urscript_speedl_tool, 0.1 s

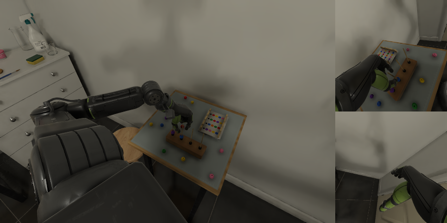R 513 240 -12, 0 100 0, 78 0 62, 96, tips 15 -12 123, 21 106 124, 4 106 125, -13 107 122, -28 104 102. L 62 529 415, 6 99 -15, -91 0 -41, 12, tips 16 -28 124, 16 -65 126, 7 -44 67, -10 -41 59, -22 -41 54. Base. Head 51 46. Camera 635, 0 72 70, 100 0 0

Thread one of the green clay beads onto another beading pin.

speedl(in_tool([0.000, 0.000, 0.000, 0.00, 0.00, 0.00]), a=5) # right
rq_move(0) # right
set_thumb([0.000, 0.000, 0.000]) # right
set_index([0.000, 0.000, 0.000]) # right
set_middle([0.000, 0.000, 0.000]) # right
set_ring([0.000, 0.000, 0.000]) # right
set_little([0.000, 0.000, 0.000]) # right
speedl(in_tool([0.003, -0.002, -0.179, 0.01, 0.00, -0.05]), a=5) # left
rq_move(189) # left
set_thumb([0.000, 0.000, 0.000]) # left
set_index([0.000, 0.000, 0.000]) # left
set_middle([0.000, 0.000, 0.022]) # left
set_ring([0.000, 0.000, 0.000]) # left
set_little([0.000, 0.000, 0.000]) # left
set_base([0.000, 0.000, 0.00])
set_head([0.00, 0.00])
